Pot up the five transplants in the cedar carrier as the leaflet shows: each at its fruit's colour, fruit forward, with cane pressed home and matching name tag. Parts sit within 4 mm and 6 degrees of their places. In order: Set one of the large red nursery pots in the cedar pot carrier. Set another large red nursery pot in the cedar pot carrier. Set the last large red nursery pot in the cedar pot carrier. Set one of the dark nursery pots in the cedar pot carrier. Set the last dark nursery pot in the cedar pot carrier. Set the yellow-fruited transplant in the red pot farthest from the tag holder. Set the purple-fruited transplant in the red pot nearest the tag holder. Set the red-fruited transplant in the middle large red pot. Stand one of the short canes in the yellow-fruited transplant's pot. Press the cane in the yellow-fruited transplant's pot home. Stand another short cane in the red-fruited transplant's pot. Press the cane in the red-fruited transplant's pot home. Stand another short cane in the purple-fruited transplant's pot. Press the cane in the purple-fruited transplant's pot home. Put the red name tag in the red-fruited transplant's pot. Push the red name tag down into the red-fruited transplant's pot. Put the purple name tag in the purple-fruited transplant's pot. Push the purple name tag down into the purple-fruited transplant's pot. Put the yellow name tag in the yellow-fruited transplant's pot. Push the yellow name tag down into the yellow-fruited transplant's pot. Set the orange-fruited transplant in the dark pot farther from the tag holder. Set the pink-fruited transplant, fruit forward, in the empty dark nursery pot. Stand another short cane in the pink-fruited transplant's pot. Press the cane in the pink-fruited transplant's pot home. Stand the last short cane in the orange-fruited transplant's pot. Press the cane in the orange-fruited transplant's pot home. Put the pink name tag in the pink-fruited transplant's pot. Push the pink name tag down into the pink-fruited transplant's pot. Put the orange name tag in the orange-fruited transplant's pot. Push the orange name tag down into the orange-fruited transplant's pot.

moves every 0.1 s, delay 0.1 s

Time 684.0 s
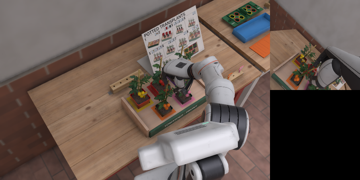C554 R541761439499600509431493572023t521535677i522598678m509561605r486557594l469555585e553646327

R500492500
R500486499
R500485499
R500487500
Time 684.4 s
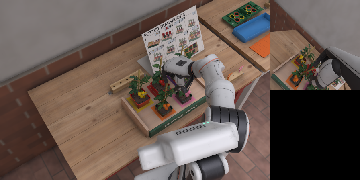C554 R541757439499600509431493572023t521535677i522598678m509561605r486557594l469555585e552646325

R500492500
hold
hold
hold
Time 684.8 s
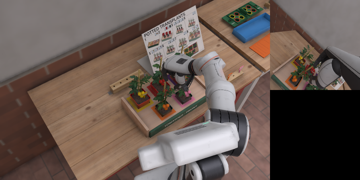C554 R541755439499600509431493572023t521535677i522597678m509561605r486557594l469555585e552646323

hold
hold
hold
hold
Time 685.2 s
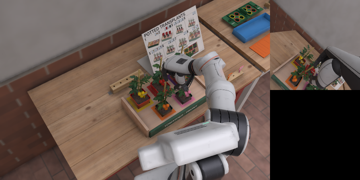C554 R541755439499600509431493572023t521535677i522597678m509561605r486557594l469555585e552646323

hold
hold
hold
R500503502
